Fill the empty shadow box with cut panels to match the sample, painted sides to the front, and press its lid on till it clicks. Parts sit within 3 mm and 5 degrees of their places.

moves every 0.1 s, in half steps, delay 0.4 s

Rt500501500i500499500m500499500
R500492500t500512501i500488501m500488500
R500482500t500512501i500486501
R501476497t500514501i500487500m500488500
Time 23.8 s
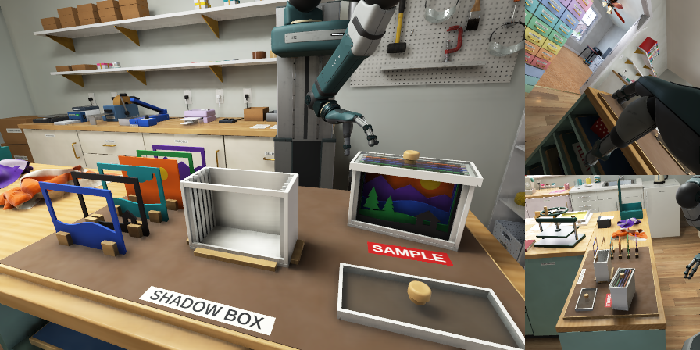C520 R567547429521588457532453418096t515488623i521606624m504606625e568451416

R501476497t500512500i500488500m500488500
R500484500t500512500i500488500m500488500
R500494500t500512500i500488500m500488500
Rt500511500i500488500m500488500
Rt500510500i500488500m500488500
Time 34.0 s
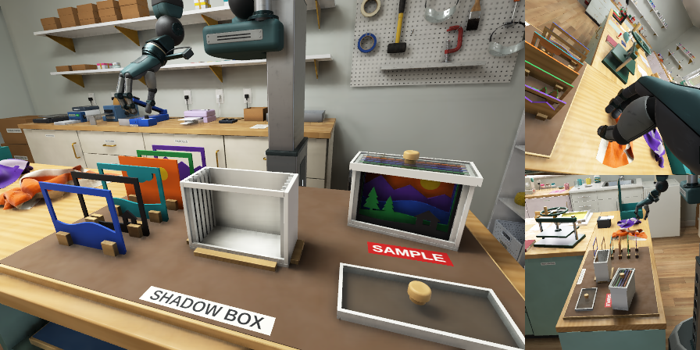C520 R418514417492600495443492418025t515526624i521567626m504567625e444377458

R517504388498486501500
R515510390497488499500
R514516393497490499500
R515522395498490501500
R514528399498490501500
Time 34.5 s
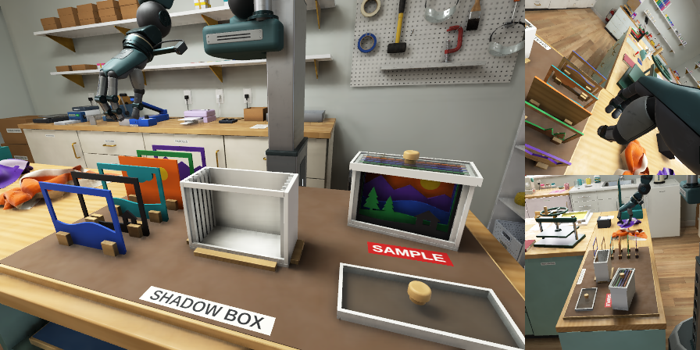C520 R423514387493600496458494410025t515526624i521567626m504567625e451381449

R514528412500492500500
R511526429500494500500
R508520447498496501500
R507516462
R504508480498498501500
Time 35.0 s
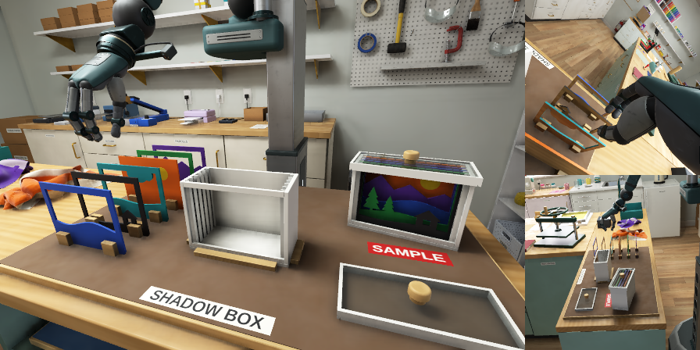C520 R427520359494600496467494406025t515526624i521567626m504567625e455395438

hold
R501500502
hold
hold
hold
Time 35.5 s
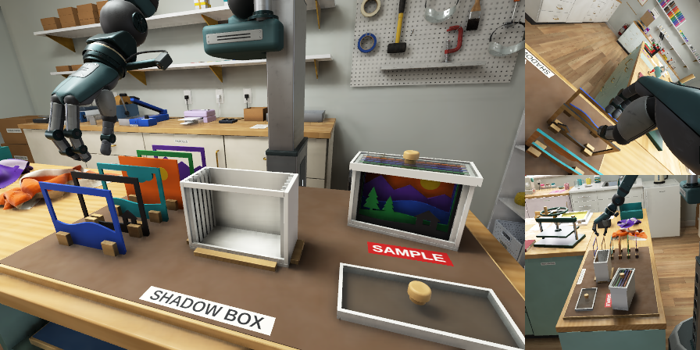C520 R429524348494600495470494405025t515526624i521567626m504567625e456406433

R500514500t500505500i500494500m500495500
R499528503
R499538504499502498500t500505500i500493500m500494500
R499542504t500504500i500493500m500494500
R499534503t500504500i500493500m500494500
R499524503t500504500i500493499m500494499
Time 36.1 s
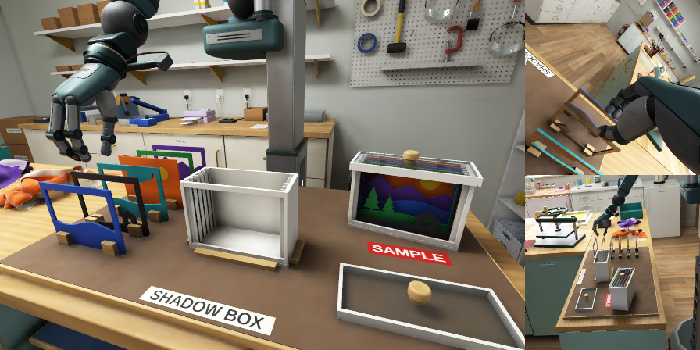C520 R429524348494600495470493405025t515527624i521567626m504567626e456407432

R499512503t500504500i500494499m500494499
Rt500504500m500495500
R500500500t500505500m500496500
Rt500502499m500501500
Rt500506498i499496498m500500499
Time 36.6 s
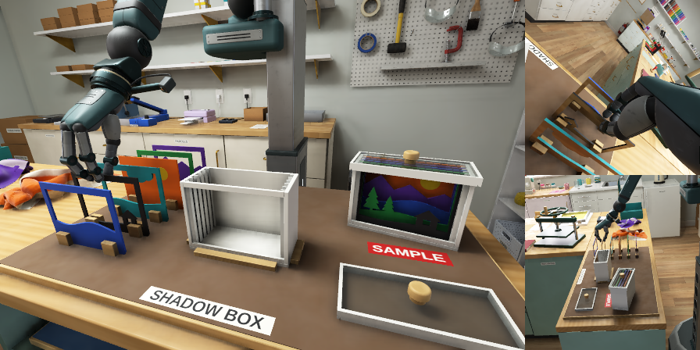C520 R428534348495600495469493405006t515535624i521554626m504556625e456414431

R501498502t501509496i499493497m500498498
R500484500
R500466500t501510497i500492498m500497499
R500444500t501509497
R501426502i499492497
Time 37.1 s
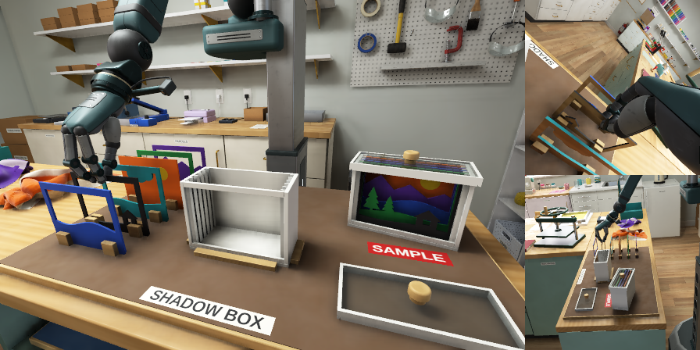C520 R428535349495600495469493405000t515537624i521552625m504553625e455415431

R500412500t501510497i499493497
R502404499500498500500
R517408495
R534420489499496498500
R555452482499496496500
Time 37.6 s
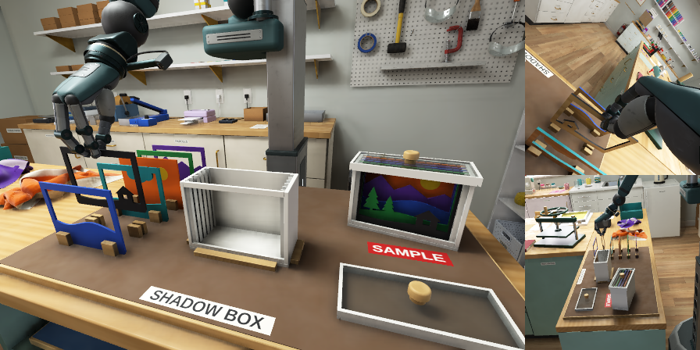C520 R428521349495600494469493405000t515537624i521550625m504553625e456405433

R569482478498496494500
R561498481500498494500
R545500484498498494500
R527500492
R510500497499500498500
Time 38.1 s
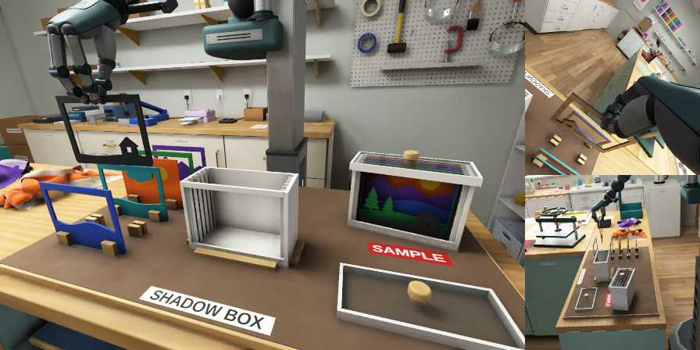C520 R437502346497600493471492404000t515538624i521551625m504553625e461390438

hold
hold
B499500500
R501498502 B493500500
B480500500
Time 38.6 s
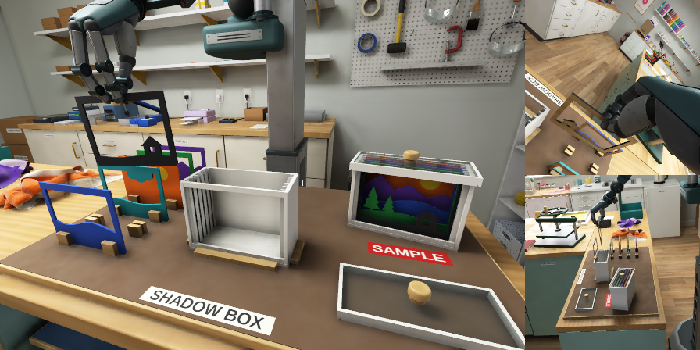C520 R445502343500600492472493404000t515538624i521551625m504553625e466391437

B466500500
B454500499
B445500499
B440500499
B439500499
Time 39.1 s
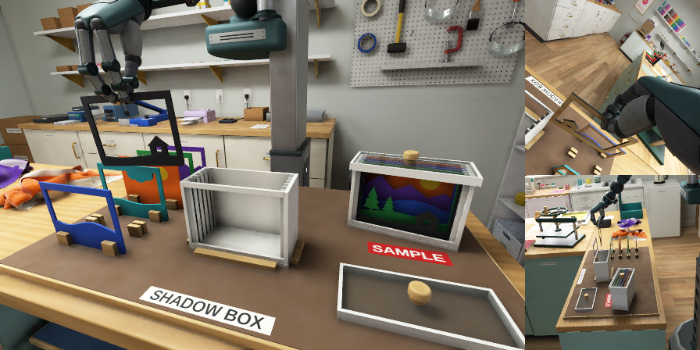C520 R450502341501600492472493404000t515538624i521551625m504553625e469390436

B442500500
B448500500
B457500500
B469500500
B483500500
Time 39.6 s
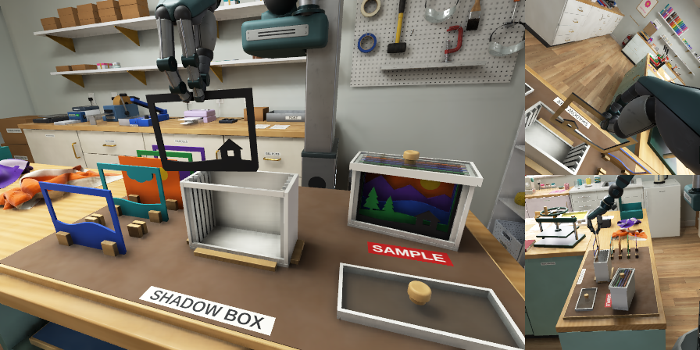C520 R476502333500600492472493404000t515538624i521551625m504553625e497391427

hold
hold
hold
hold
hold
